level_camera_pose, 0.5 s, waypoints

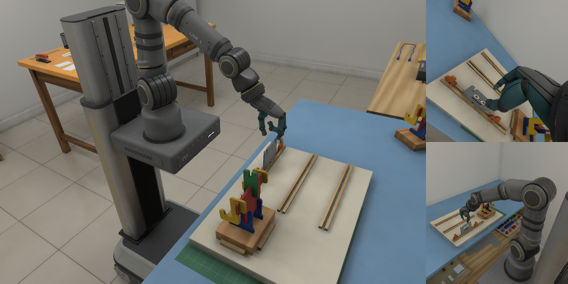R 136 457 695, 0 100 0, 84 0 -54, 16, tips 13 19 104, 13 59 106, 5 37 62. Base. Camera 586, -3 56 83, 100 5 0
R534614424500600500584500446016t500500500i500500500m500500500 B500500500

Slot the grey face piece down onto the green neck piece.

R534623424500600500584500446005t500507501i500491500
